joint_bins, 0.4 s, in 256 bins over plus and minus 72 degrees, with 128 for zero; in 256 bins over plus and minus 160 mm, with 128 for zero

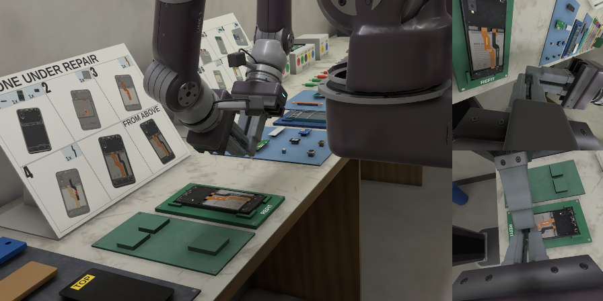R joints 5 35 40 100 80 42 6, 370 -66 102, 0 66 -75, 100 1 1, 11. L joints -11 15 75 72 85 47 -66, 370 -40 117, 0 -74 -67, 0 -67 74, 12. Torso joints 799. Base. Camera -75 730 428, 49 -80 -34, -87 -49 -9

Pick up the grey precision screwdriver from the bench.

128 128 128 128 128 128 128 102 128 128 128 128 128 128 128 1 128 128 128 128
